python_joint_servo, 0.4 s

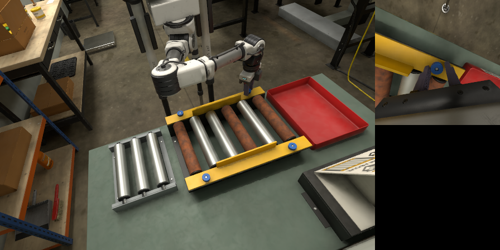R joints 28 99 -86 135 100 -86 70, 494 218 113, -1 0 -100, -61 79 1, 35. Torso joints 614. Base. Camera 1137 -170 768, -65 8 -76, 28 95 -15
arm.servo_j([0.488, 1.733, -1.503, 2.362, 1.743, -1.500, 1.217])
arm.gripper.move(0.035)
torso.move(0.614)
base.move(0.000, 0.000, 0.000)

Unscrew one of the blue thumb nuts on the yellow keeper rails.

arm.servo_j([0.494, 1.814, -1.535, 2.364, 1.775, -1.418, 2.199])
